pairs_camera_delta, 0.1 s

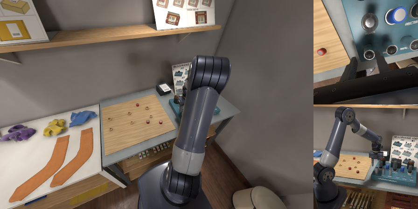R 200 35 789, 0 69 72, 93 -26 25, 44. Base. Camera 1567, 0 -70 -72

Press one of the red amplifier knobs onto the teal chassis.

position x=-39 y=-2 z=-15 rotation rx=-0.1 ry=-2.1 rz=-2.2 | base forward=+0 left=+0 turn_left=+0.0
